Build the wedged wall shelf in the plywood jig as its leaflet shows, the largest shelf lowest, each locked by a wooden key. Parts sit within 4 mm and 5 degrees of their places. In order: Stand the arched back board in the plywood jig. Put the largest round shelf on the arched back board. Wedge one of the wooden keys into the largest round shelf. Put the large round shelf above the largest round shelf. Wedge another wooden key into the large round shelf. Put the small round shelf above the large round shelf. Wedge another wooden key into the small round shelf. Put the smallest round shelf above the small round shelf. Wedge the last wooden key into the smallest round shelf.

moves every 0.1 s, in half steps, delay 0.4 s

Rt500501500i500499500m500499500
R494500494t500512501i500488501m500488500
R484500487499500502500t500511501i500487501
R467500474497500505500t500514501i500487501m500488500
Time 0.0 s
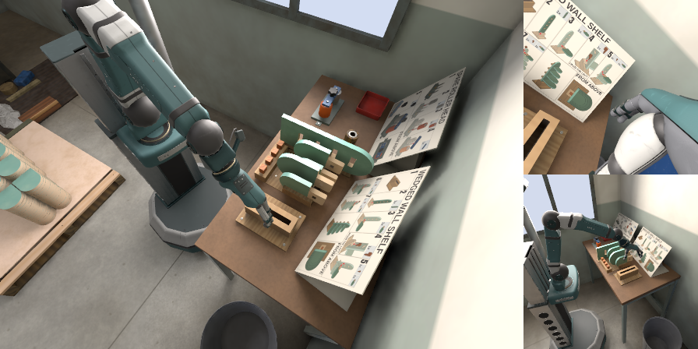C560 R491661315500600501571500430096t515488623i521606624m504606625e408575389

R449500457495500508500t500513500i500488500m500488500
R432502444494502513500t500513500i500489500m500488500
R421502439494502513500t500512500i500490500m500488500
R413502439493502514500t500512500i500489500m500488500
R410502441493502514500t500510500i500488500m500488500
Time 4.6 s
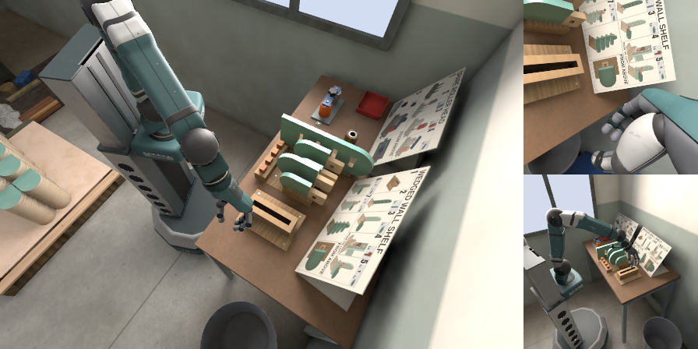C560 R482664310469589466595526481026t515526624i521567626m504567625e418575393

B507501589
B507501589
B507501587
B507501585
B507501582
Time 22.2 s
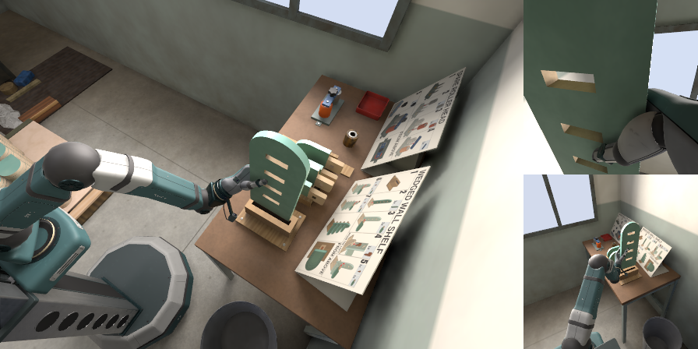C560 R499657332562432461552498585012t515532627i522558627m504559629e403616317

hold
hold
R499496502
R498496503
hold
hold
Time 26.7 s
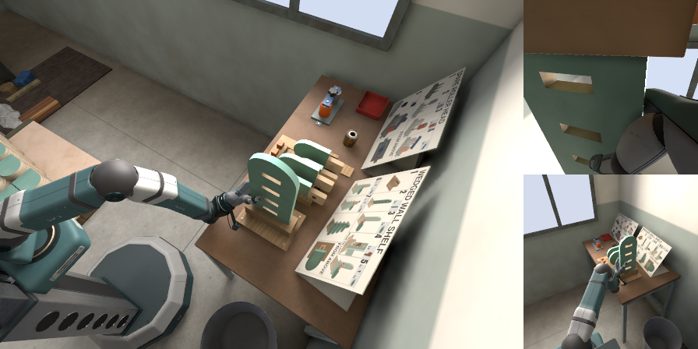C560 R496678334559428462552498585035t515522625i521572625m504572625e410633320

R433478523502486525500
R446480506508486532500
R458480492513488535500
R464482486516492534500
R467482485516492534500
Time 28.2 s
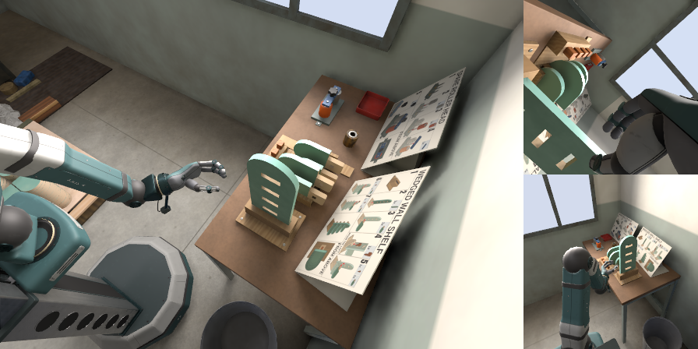C560 R463667336595504470530503595035t515522625i521571625m504572625e366582311

R479486489511506527500
R487490494508504517500
R495496497503502509500
hold
hold
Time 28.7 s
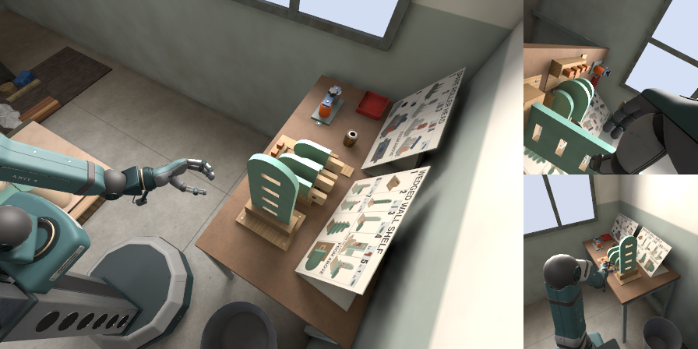C560 R455664333588534468535500594035t515522625i521571625m504572625e346575304

hold
hold
hold
R502502501
R503502499
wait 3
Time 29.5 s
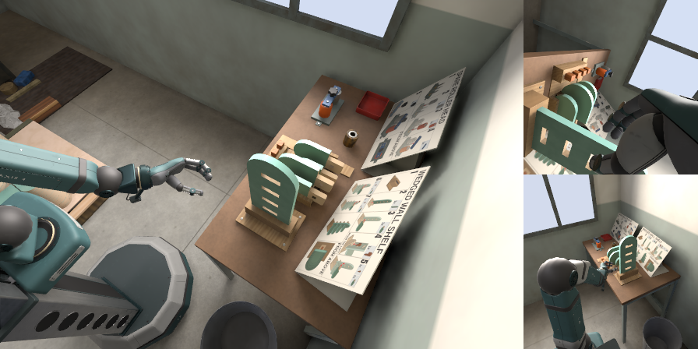C560 R455664332586538467536500593035t515522625i521571625m504572625e344575303

B504500500
B517500500
B533500499
R503504507500500500500 B545500499
B546500499
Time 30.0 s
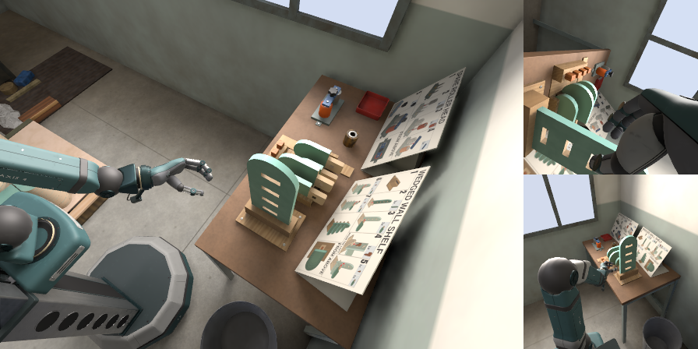C560 R455664333586538467536500593035t515522625i521571625m504572625e345575304

B539500499
B524500499
hold
hold
hold
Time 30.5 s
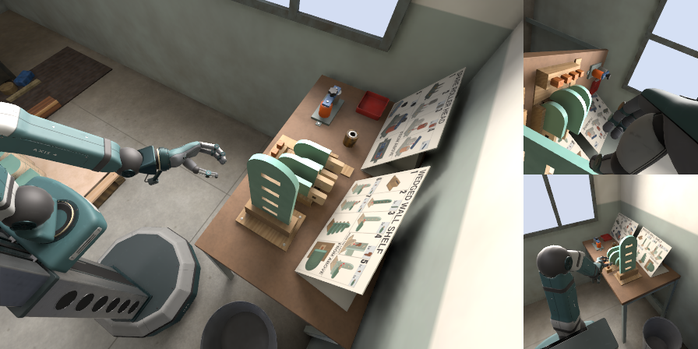C560 R466664350586538467536500593035t515522625i521571625m504572625e355575321

hold
hold
hold
R510502507502500504500t500505500i500496501m500496500
R522506517506500506500t501511498i500495499m500497499
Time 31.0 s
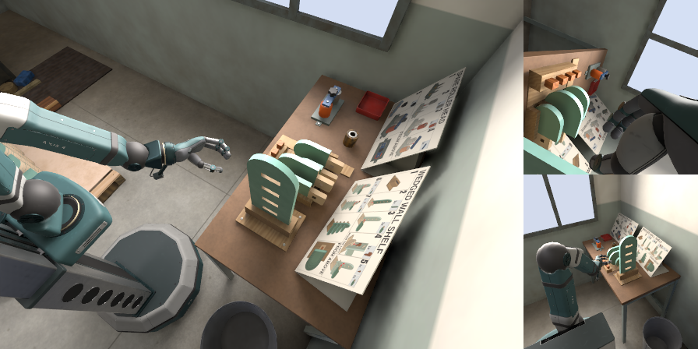C560 R467664351586538467536499593035t515522625i521571625m504572625e356575323

R544512531508502513500t500504500i500497500m500496500
R563518543514504519500t501513497i499492498m500495499
R581522548516506523500t500498500i500501500m500501500
R591524547517510525500t500497500m500500501
R596524543519512526500i500504501m500501501
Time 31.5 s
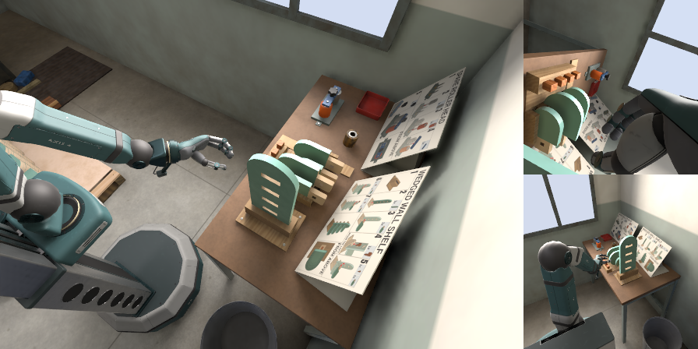C560 R471666355584544468537498593024t516529624i521567625m504569625e361576324

R597526542519514526500
R598526540519516526500
R597524537518516524500
R593524537516516523500
R584522533515514521500
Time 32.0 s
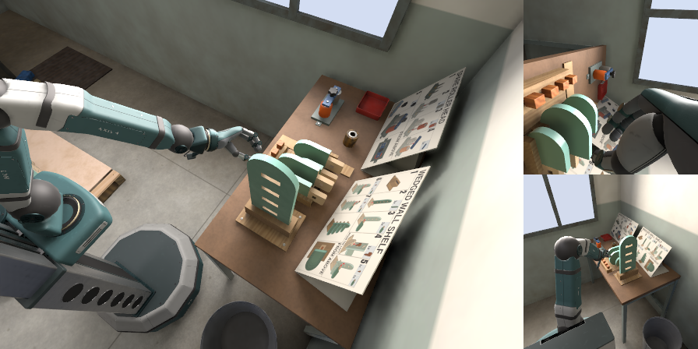C560 R494673366569566469546493589025t515527624i521568625m504567626e381584332

R562516526512512515500
R540508516507508507500
R518502509
R505500503500500500500
R501500503500500500500
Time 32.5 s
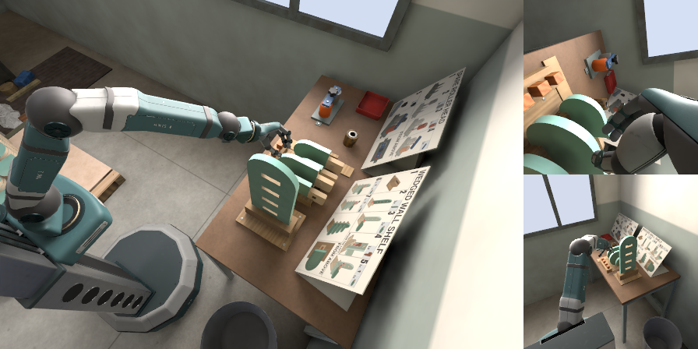C560 R516680374550582471559492581026t515527624i521568625m504567626e400598338

hold
hold
R505510496
R512520493
R523538486498502499500
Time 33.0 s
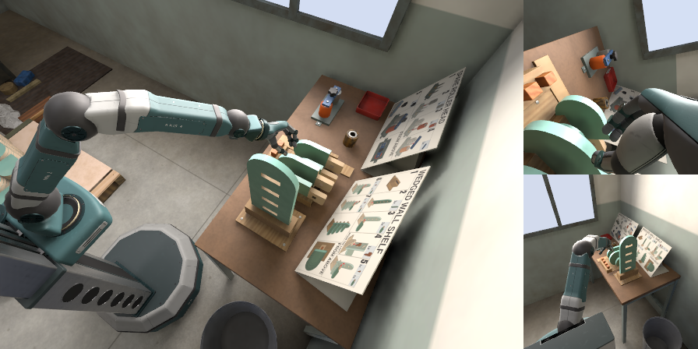C560 R518680375548583472560492580026t515527624i521568625m504567626e402601338

R530550484498502499500
R533558479498502499500
R533558479498502499500
R530552479498502499500
R527544484498502499500
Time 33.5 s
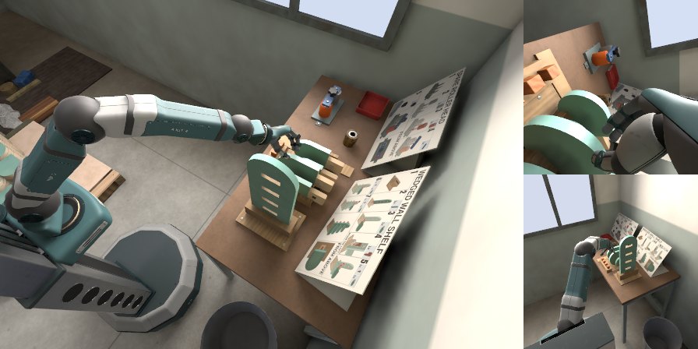C560 R522687373548583471561493579026t515527624i521568625m504567626e406605339

R520532487
R514524490
R508512495
hold
hold
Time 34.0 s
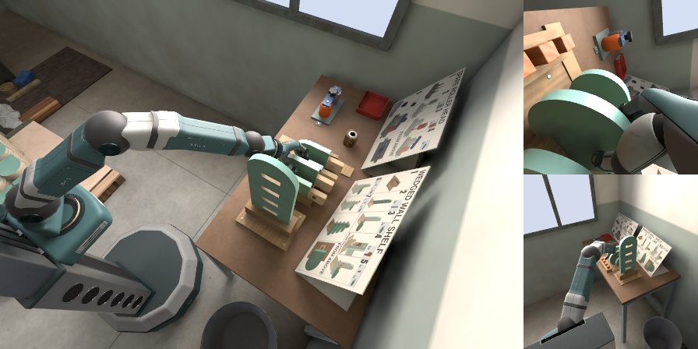C560 R529699368548582469562494578026t515527624i521568625m504567626e413614338

hold
R500500500500500500500
Rt500506501i500493500m500494500
Rt501512501i501490501m500491500
Ri501490500
Rt501511499i500492499m500493499
Rt501516497i499489498m500490497
